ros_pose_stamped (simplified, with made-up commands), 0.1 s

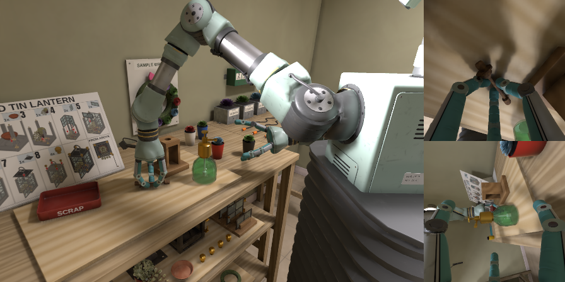R 324 313 121, -1 98 -21, -50 -19 -85, 142, tips 0 -82 147, 71 41 146, -71 41 146. L 229 609 29, 0 0 -100, 97 24 0, 12, tips 0 11 147, 14 -8 147, -12 -7 147. Base. Camera -471 429 450, 93 -1 -37, 0 -100 2
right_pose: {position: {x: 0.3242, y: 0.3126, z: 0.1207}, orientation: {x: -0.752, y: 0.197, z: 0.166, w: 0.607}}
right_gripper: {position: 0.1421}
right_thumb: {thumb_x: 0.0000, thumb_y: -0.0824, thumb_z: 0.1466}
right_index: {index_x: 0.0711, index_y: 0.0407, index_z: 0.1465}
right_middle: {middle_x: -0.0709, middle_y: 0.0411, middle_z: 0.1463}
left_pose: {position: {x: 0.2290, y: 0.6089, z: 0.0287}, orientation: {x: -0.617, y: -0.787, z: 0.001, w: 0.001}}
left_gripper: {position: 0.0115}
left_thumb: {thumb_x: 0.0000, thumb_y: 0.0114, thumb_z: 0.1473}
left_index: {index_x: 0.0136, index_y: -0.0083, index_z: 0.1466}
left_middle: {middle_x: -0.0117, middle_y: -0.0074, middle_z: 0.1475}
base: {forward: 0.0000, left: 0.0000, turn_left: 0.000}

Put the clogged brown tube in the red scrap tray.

right_pose: {position: {x: 0.3242, y: 0.3127, z: 0.1207}, orientation: {x: -0.752, y: 0.197, z: 0.166, w: 0.606}}
right_thumb: {thumb_x: 0.0000, thumb_y: -0.0823, thumb_z: 0.1467}
right_index: {index_x: 0.0715, index_y: 0.0406, index_z: 0.1465}
right_middle: {middle_x: -0.0702, middle_y: 0.0409, middle_z: 0.1463}
left_pose: {position: {x: 0.2286, y: 0.6092, z: 0.0284}, orientation: {x: -0.617, y: -0.787, z: 0.001, w: 0.002}}
left_gripper: {position: 0.0105}
left_thumb: {thumb_x: 0.0000, thumb_y: 0.0132, thumb_z: 0.1467}
left_index: {index_x: 0.0096, index_y: -0.0054, index_z: 0.1466}
left_middle: {middle_x: -0.0129, middle_y: -0.0071, middle_z: 0.1466}
base: {forward: 0.0001, left: 0.0000, turn_left: 0.000}
